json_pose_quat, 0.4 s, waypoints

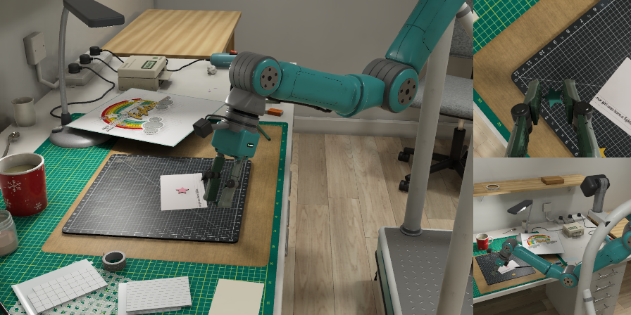R 847 542 808, 25 35 -90, 81 -59 0, 25. Camera 712 1449 1344, 10 -89 -45, -99 -11 0
{"arm": {"position": [0.847, 0.542, 0.808], "rotation": [0.100, -0.870, -0.443, -0.194], "gripper": 0.025}}

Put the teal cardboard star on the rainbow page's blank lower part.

{"arm": {"position": [0.899, 0.404, 0.822], "rotation": [0.085, -0.904, -0.368, -0.203], "gripper": 0.024}}
